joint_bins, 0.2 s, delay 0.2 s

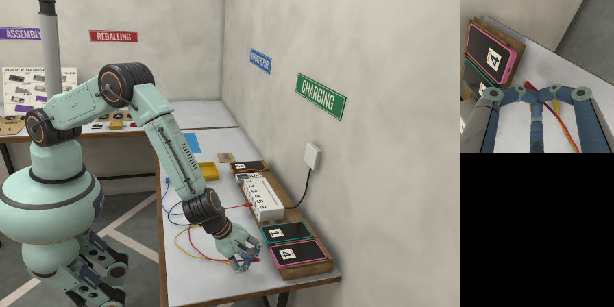R joints 43 50 88 70 28 80, 526 -392 50, 55 -1 -84, -84 6 -55, 1, tips 0 -7 132, 8 4 133, -8 4 133. Torso joints 285. Base. Camera 303 -957 708, 22 86 -46, 97 -23 5

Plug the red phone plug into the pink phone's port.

127 131 122 126 129 129 1 128 128 128 128 128 128 128 128 128 128 128 128 128
